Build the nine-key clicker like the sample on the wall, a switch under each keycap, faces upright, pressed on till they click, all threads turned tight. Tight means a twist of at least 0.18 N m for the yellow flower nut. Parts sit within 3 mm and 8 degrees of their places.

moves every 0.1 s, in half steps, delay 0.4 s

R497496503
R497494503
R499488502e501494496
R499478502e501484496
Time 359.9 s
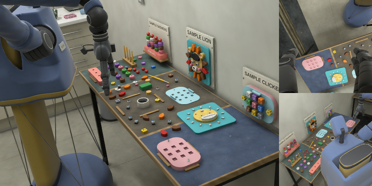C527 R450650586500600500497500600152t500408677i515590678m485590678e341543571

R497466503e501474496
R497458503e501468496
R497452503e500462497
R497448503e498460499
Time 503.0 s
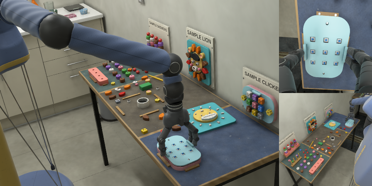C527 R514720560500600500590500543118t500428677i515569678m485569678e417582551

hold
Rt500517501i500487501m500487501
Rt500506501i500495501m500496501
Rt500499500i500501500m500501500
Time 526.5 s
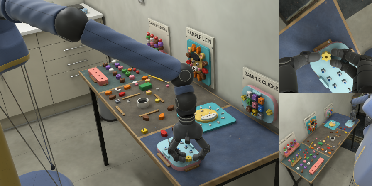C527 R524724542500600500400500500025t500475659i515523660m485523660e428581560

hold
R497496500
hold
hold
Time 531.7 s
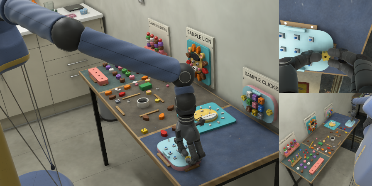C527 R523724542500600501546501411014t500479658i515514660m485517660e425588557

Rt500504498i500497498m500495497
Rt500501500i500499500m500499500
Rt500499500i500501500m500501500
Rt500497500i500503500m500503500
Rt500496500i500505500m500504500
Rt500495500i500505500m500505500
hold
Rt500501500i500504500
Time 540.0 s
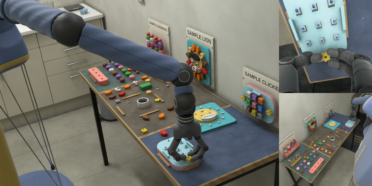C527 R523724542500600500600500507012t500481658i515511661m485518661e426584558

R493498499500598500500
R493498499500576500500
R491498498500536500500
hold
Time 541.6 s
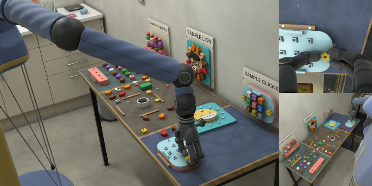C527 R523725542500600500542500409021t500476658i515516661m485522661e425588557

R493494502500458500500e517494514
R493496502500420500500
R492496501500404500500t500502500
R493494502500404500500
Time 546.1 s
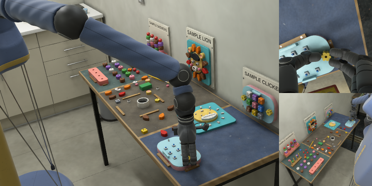C527 R523724542500600500498500400018t500477659i515518660m485518661e428578560

Rt500507497i500497497m500494498
hold
R496496502500506500500t500507498i500496498
R499496502500540500500t500507497m500494497
R499496502500576500500i500495497e517516517
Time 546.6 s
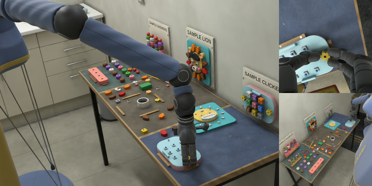C527 R523724542500600500497500400016t500476659i515515660m485515660e428578560

R497496500500590500500t500507497m500493497
R498496499500598500500t500508497i500494497m500492496
R498496499500594500500t500509496i500493496m500491495
R499496502498592499500
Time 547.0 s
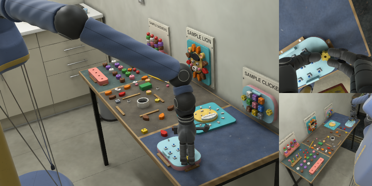C527 R523724542500600500470500405015t500477658i515515660m485515660e429579560

R500496500498594499500
R498496499501594498500t500508496
R498496499501594498500e513514513
R500496497500598500500
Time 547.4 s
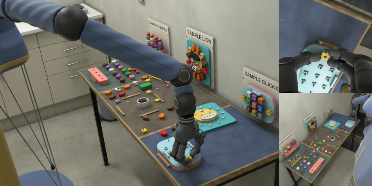C527 R523724542500600500414500448015t500478658i515515660m485515660e429580560

R500496497498608499500
R498496496498606499500
R497498497500600500500
R497498497500598500500
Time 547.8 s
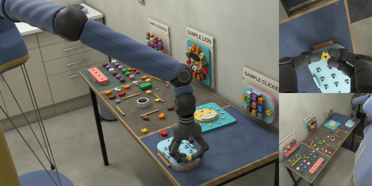C527 R523724542500600500401500515015t500478658i515515660m485516660e428581560

R497498497498598499500t500506497i500492496m500488494
R497498497498596499500e511510512
R495498496500596500500
R495498496500596500500
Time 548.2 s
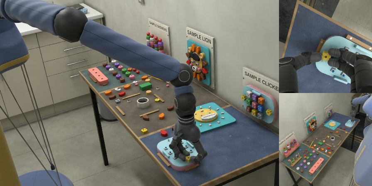C527 R523724542500600500433499574014t500479658i515516660m485517661e428581560

R495498496500596500500
R495498496500598500500
R495498496500596500500e513512513
R495498496500598500500
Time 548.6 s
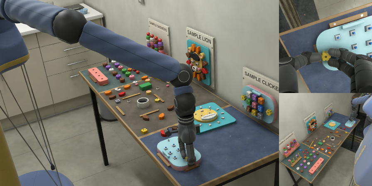C527 R523724542500600500501500600014t500479658i515516660m485517661e427582559

R494498498500606500500
R493498497499604502500
R493498497499600502500
R494498498500598500500
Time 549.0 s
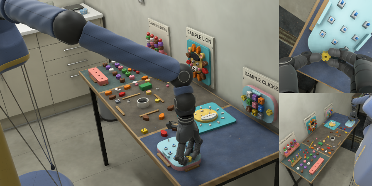C527 R523724542500600501565500576014t500479658i515515660m485516660e427583559

R493498499498598499500e508508509
R493498499500596500500
R493498499500596500500
R494496501500596500500
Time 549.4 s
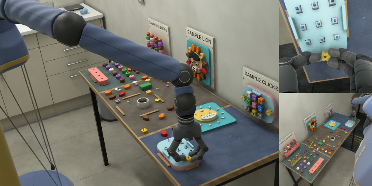C527 R523725542500600500600500508014t500478658i515515660m485516660e427584559

R493496502500598500500e510510510
R493498502500576500500
R493498502500538500500
R493496502500510500500
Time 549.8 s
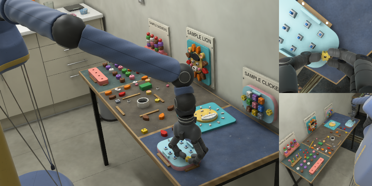C527 R523725542500600500579500439014t500478658i515514660m485515660e426586558

hold
Rt500506498i500495497m500490494
Rt500505499m500491495
Rt500504499i500496498m500493496
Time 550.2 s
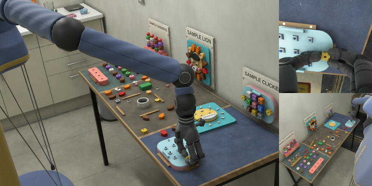C527 R523725542499600500545501411014t500478658i515514660m485515660e425588558

Rt500501500i500499500m500497499
Rt500499500i500501500m500501500
Rt500498500i500502500m500502500
Rt500497500i500504500m500504500
Rt500496500i500505500m500505500
Rt500496500
Rt500497500m500502500
Rt500498500
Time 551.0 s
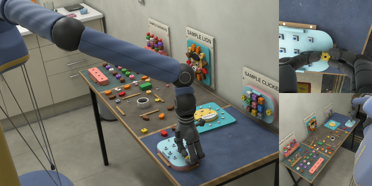C527 R523725542499600500546501411018t500476658i515516660m485517660e425588558

hold
R493496502498494499500
R493496502498458499500
R493496502500422500500
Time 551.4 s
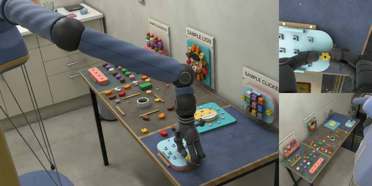C527 R523725542499600500546501411026t500472657i515520660m485521661e425588558

R494496501501404498500t500501501i500503500m500502500
R494496501501402498500t500503501
R493496499500402500500
R494494501500402500500e522494518
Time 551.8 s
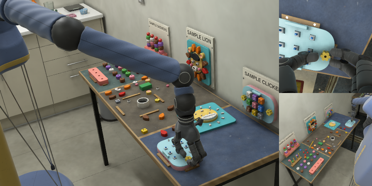C527 R523725542500600500571500429026t500472657i515520660m485521661e425587558

R497494500500402500500t500501500
R497494500500404500500t500501500
R494496501500406500500
R496496499500408500500
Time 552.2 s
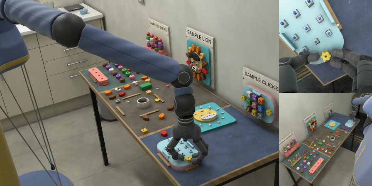C527 R522725541500600500599500488026t500474658i515523660m485523661e426585558

R496496499500408500500
R497496500500406500500
R497494500500406500500e519502518
R497494500500406500500
